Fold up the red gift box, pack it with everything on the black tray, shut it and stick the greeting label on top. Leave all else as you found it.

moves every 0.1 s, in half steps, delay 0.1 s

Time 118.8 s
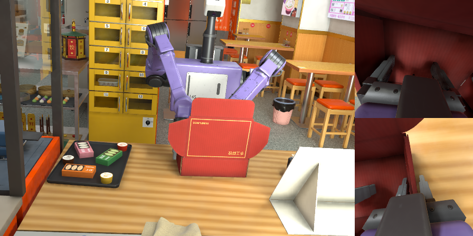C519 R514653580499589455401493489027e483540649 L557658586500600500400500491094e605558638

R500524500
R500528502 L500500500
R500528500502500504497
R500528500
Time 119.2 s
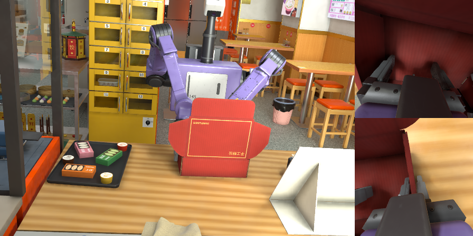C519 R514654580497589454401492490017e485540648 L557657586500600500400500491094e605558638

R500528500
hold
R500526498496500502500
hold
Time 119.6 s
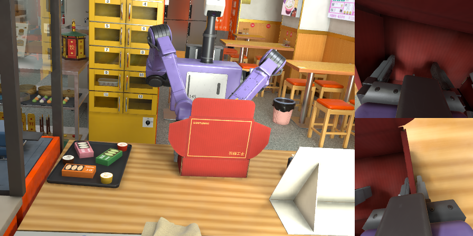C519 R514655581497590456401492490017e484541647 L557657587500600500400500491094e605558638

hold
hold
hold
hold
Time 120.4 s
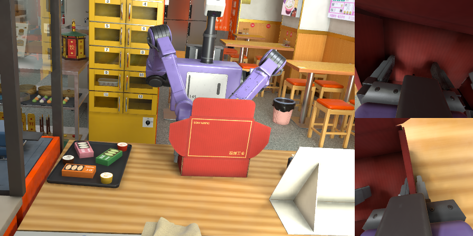C519 R514656581497590457401492491017e484541647 L557657586500600500400500491094e605558638

hold
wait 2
R500522496 L500502496
hold
L500496496500500500460
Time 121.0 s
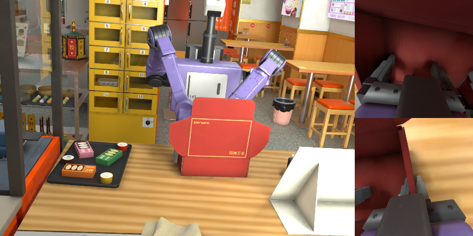C519 R514656581497590457401492490017e484541647 L557657587500600500400500491094e605558638

R500512496 L500464496500500500460
R502500496494498503513 L499426494500500500471
R502492496 L499398492
R501486494 L499386494500498500500e512460527
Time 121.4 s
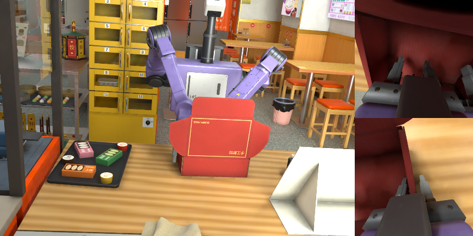C519 R514655581497590457401492490030e483541647 L557647586500600500400500491050e606553641

R503480494492500499500 L501384494e512462527
R504470496498500496500 L508390499500498500540e514464529
R504444496516502495500 L538422523502500498540e537460537
R500420498538502495500 L571456550502500498526e566458549
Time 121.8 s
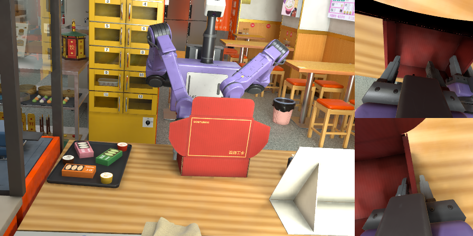C519 R514651580498590457401493490030e480540649 L559629586500600499401500490090e610546647

R498400498554504495500 L594484570502502498500e589460559
R492394505560502497500 L605494577
R467396509550502496500 L609496579
R435404514536504497540e439506517 L611496581502502500500
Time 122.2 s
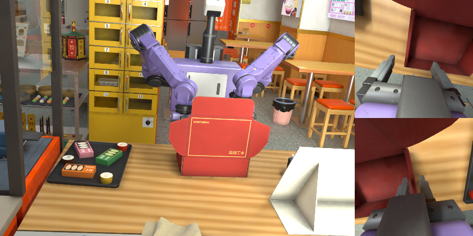C519 R512633580498599486400497491030e464544647 L575626598500600499400500491094e625540658

R405412516524506498540 L609494581
R391420521518506500540 L607494581502502500500e600504590
R388426524514506501524 L609494581e596512594
R386434528510506501500 L609496581502502500500e607534597
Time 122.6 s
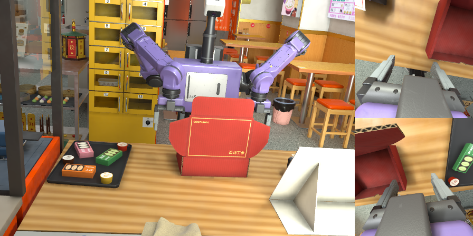C519 R496619583499600497400499494094e453543653 L594625611500600499400500492094e642539673

R382440532506506501500 L609496581502502498500e619566596
R381446536 L605496581502502498500e636620591
R387452538502504500500 L601496578502504498500e641680576
R393458537502504500500 L596498572e622724562
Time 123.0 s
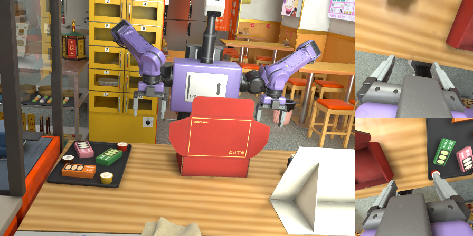C519 R476609589499600499400499497094e441542664 L612623625499600500400499493094e665557690

R393458537502504502500 L598498570
R389458538502504502500 L600498572
R389458538502504502500e453518558 L598498570502502496500e511698555
R397462535502504500500e454526550 L592498564e491626565
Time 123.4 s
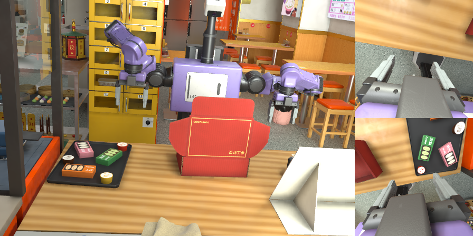C519 R458602595499600499400499499094e432544675 L628622637499600499400499495094e676600699

R404466532e443548537 L585498559502502496500e489558581
R406466532502504500500e434570526 L585496559e488520597
R400462533e431586520 L590496563e483498608
R414468529500504502500e447574515 L596494570e476488616
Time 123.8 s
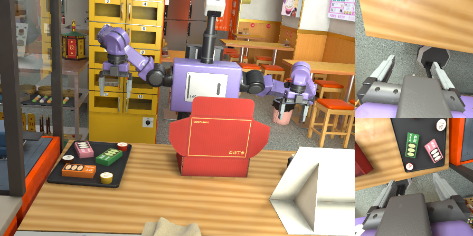C519 R442595600499600500400499501094e421554681 L643622647499600499400499496094e673609714

R443482519e471546509 L603494576e468484615
L588494567504502498500e470484595
L558498541
R500500500 L526500518
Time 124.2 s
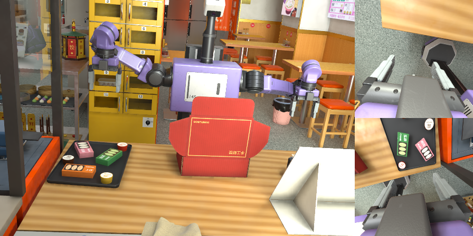C519 R435593603498600499400498503094e418560682 L657621658500600499400500496094e668607731

L506500503502500498500
hold
hold
hold
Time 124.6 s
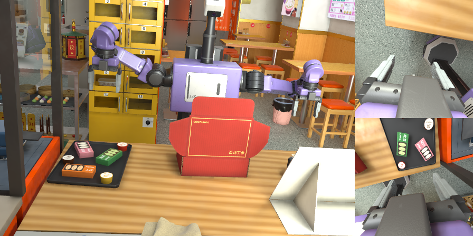C519 R435593603498600500400498503094e418560682 L658621659501600500400501496094e668606731

hold
R500498502
R500498504 L500500502
hold
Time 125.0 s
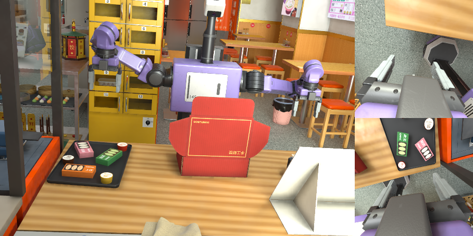C519 R435593603498600500400498503094e418560682 L658621659501600500400501496094e668606731

hold
hold
hold
B502500500
B511500502
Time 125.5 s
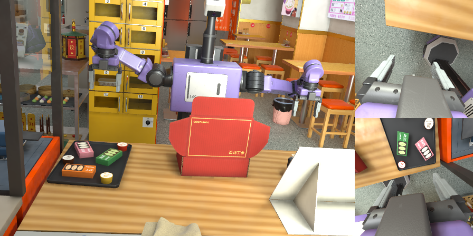C519 R435593603498600500400498503094e418560682 L658621659501600500400501496094e668606732

B523500503
R501502492502500500500 B530500502
B524500499
hold
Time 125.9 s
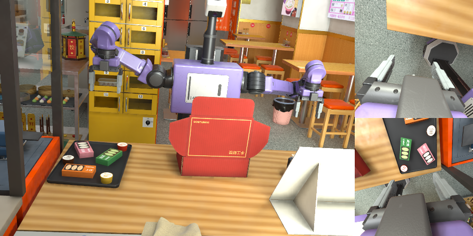C519 R437593592498600500400498501094e419560670 L660621651501600500400501495094e668606723

hold
hold
hold
hold
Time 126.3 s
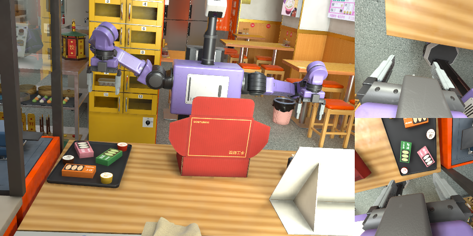C519 R436592593499600500400499502094e418560671 L659621650501600500400501496094e669606722

hold
hold
hold
hold
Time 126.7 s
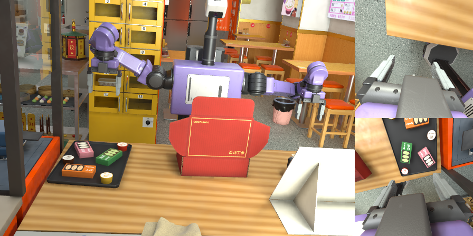C519 R436593592498600500400498502094e419560670 L659621650501600500400501495094e669606723

hold
hold
hold
R507544491500510500500e487532489
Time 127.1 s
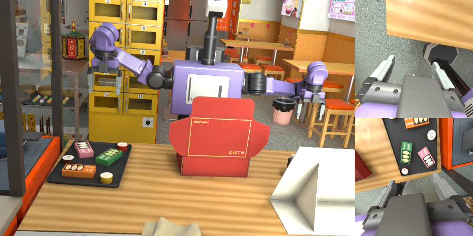C519 R437593591498600500400498501094e419560670 L659621650501600500400501495094e668606723

R514588481500520500500e476562478
R520624474500528498500e472582472
R520630472500530498500e480570474
R520632474498530498500
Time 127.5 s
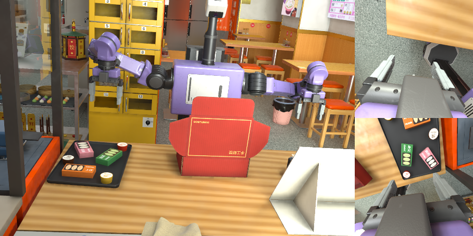C519 R439607588499600501401499513094e415571666 L659621650501600500400501495094e668606723

R522630474498530498500
R524632474498530498500
R522624474498528498500
R514590481
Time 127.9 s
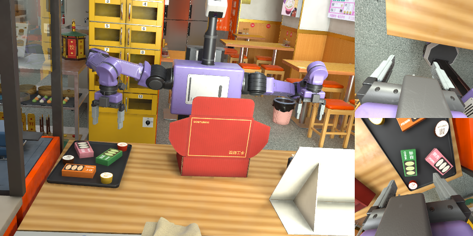C519 R443629584500600501405499530094e415575662 L659621650501600500400501495094e668606723

R507546489498510498500
hold
hold
hold
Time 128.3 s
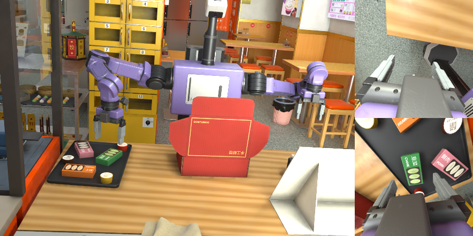C519 R444638582500600500407500536094e415575661 L659621650501600500400501495094e668606723

hold
hold
R502534500500498502486
R502568500
R502594500
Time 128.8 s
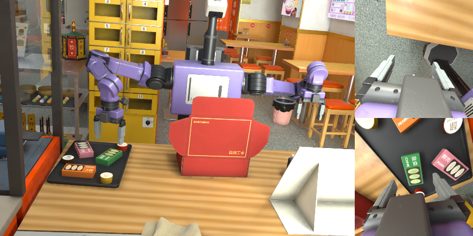C519 R444640582500600500407500536080e415576660 L659621650501600500400501495094e668606723

R500594498500500500500
R500568500
R500538502
R500514500
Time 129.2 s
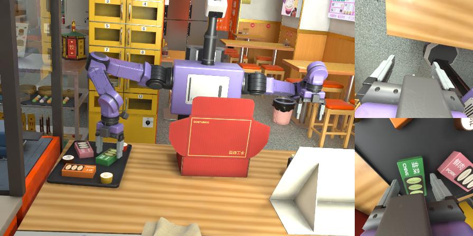C519 R444655582499600501407499536080e416578657 L659621650501600500400501495094e668606723

R500506500
hold
hold
hold
